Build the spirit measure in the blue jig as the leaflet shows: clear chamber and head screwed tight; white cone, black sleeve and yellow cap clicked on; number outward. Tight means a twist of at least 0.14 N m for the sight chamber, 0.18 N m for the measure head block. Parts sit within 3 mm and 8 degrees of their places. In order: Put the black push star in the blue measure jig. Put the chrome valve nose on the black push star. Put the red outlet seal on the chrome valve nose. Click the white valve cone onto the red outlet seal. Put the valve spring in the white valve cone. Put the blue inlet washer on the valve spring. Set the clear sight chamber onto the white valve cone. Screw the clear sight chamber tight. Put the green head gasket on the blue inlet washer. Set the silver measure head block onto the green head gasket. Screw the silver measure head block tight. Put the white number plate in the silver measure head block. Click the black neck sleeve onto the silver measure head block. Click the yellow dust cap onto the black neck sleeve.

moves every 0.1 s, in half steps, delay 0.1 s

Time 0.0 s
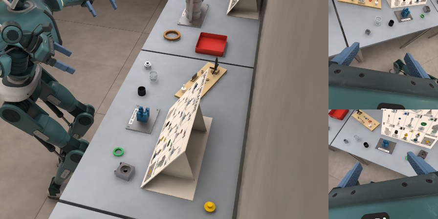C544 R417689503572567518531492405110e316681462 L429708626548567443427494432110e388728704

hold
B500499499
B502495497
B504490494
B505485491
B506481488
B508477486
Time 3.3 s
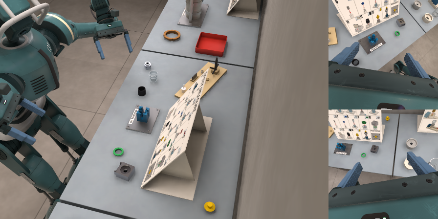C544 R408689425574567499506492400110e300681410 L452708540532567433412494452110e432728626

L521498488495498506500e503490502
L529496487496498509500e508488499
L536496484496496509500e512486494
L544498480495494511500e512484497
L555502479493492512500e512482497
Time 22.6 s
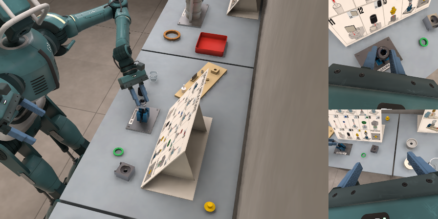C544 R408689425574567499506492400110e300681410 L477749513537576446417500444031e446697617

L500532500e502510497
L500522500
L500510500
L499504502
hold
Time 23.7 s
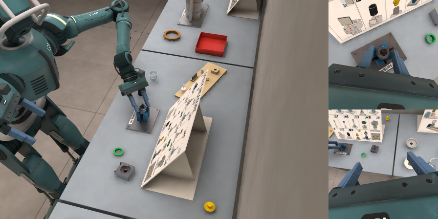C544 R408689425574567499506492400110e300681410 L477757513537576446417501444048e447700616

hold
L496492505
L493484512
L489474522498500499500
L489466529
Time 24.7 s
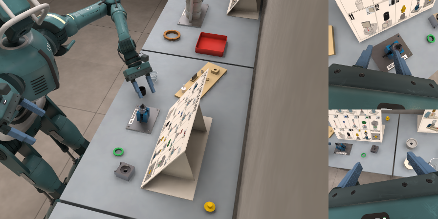C544 R408689425574567499506492400110e300681410 L485748529539571441417500445051e435698630

L579498558489502492500
L578502560489502492500
L578502560489502492500
L579506561489502492500
L579510561489502492500
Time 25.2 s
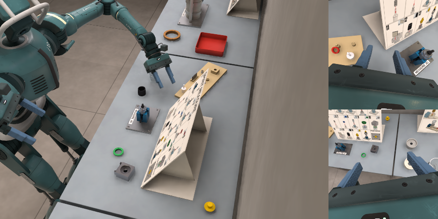C544 R408689425574567499506492400110e300680410 L505748544542561433416499446051e431700634

L578512560489502492500
L576514558489502492500
L573514556489502492500
L567512551490502493500
L550508539493500492500
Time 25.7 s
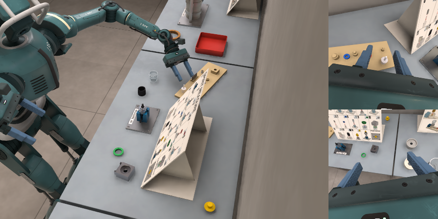C544 R408689425574567499506492400110e300680410 L528752561545550426415499448051e434710630

L534506525496500495500
L516504512
hold
hold
L502508497500500500481
L506520492
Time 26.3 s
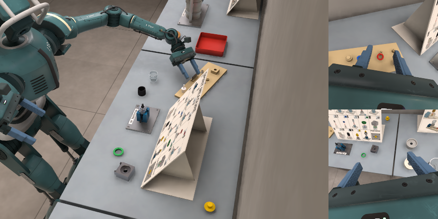C544 R408689425574567499506492400110e300680410 L532753564546547425415500448051e436713628

L508536486500504500500
L511544481500506500500
L510546483
L507542488500502500500
L503528492
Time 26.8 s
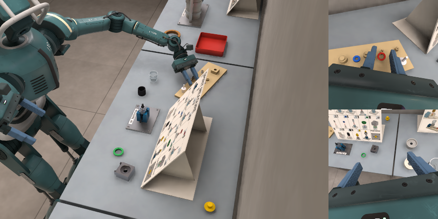C544 R408689425574567499506492400110e300680410 L534763560543547423413500451032e440719621

L502514497
L500506500500500500500
hold
hold
L500500500500500500489
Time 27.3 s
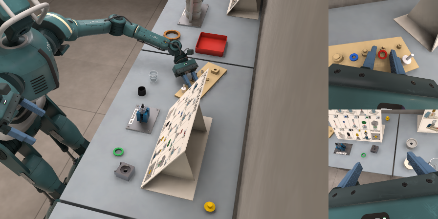C544 R408689425574567499506492400110e300680410 L535766560543547423413500451032e441720620

hold
hold
L500500500500500500497
hold
hold
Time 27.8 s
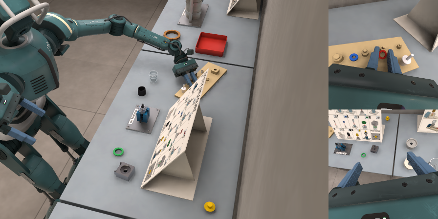C544 R408689425574567499506492400110e300680410 L535766560543547423413500451019e441720620

hold
hold
L500490500
L497476498
L487456491502498501500
L479438482504496505500e489448529
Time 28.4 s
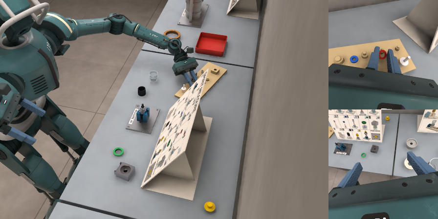C544 R408689425574567499506492400110e300680410 L534763559543547423413500451019e441719621

L468422472507494508500
L458418466508492509500
L453420463508490509500
L451426459508490509500
L444444451509488512500
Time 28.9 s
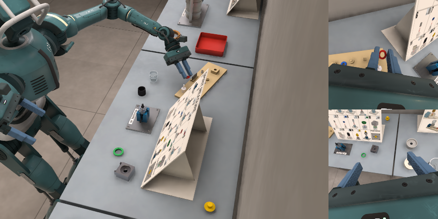C544 R408689425574567499506492400110e300681410 L522740549545556431417498444019e436700629

L434466444511486513500
L426486438511484513500
L421500435512482514500
L421504435513482512500
L423506436513480512500
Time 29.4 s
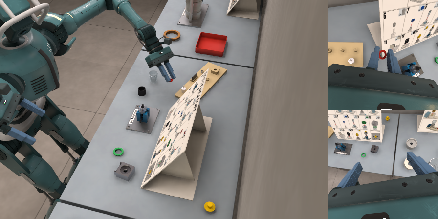C544 R408689425574567499506492400110e300681410 L504736535547568444426496433019e436691628

L423512436512480511500
L425520437510480510500e541472441
L429528441510482510500
L435532447510482507500
L450528461508486506500
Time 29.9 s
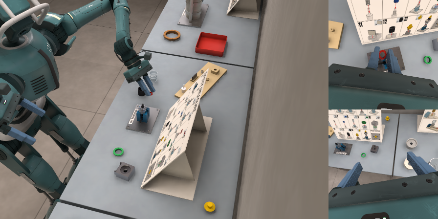C544 R408689425574567499506492400110e300681410 L484741518549578461439499421019e446684615

L469518475505492504500
L485508487
hold
hold
hold
L502502501
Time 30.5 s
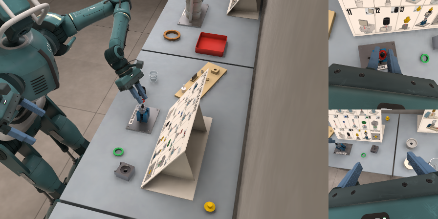C544 R408689425574567499506492400110e300681410 L478744513550580466443500418019e451683605

L502504501
L500510500
L500514500
L500518500
L500522500
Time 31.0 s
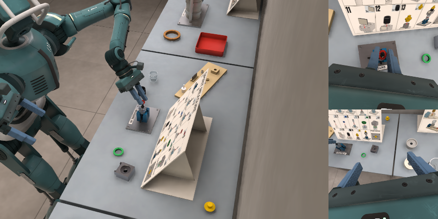C544 R408689425574567499506492400110e300681410 L478747513550580466443500418019e451685605

L500522500e503502492
L500520500e503502492
L500514500e502506497
L500510500e502506494
Le501502496
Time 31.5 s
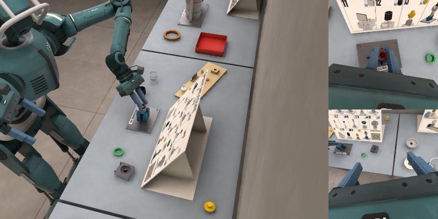C544 R408689425574567499506492400110e300681410 L478752513550580466443500418021e452686604

L500500500502498501490
L500500500502498501497
L500500500500500500500
hold
L500500500500500500508
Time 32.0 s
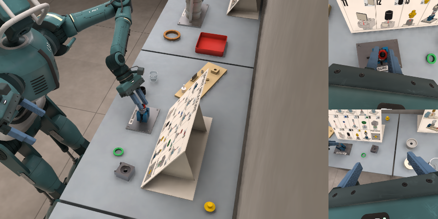C544 R408689425574567499506492400110e300681410 L478752513550580467444500417022e452686604

hold
hold
L500500500500500500515
hold
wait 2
L496494502
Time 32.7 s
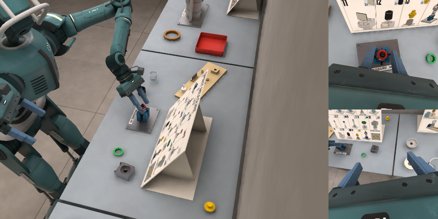C544 R408689425574567499506492400110e300681410 L478752513550580467444500417037e452686604

L491486506
L488476513
L483464520
L495464531498496499500
L520472547500490497500
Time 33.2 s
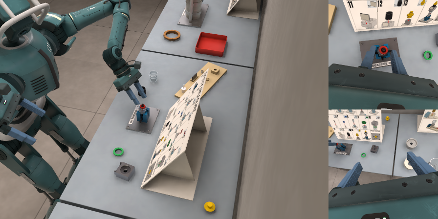C544 R408689425574567499506492400110e300681410 L475745518551580467445500417037e449683609

L549484561498486496513
L571494569498484493500e469510549
L579502575498482493500e470514545
L579508575498480493500e473518540
L577518574498480493500e478522533
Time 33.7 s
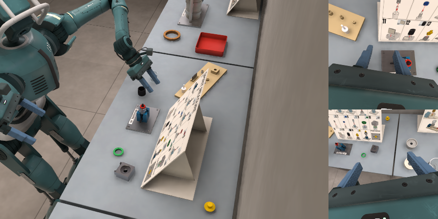C544 R408689425574567499506492400110e300681410 L493744537559576474459501409050e441687622

L577526571497482490500e483526527
L574532569497484490500e486522519
L570534566496484492500
L560526557498486493500
L543520539498490496500
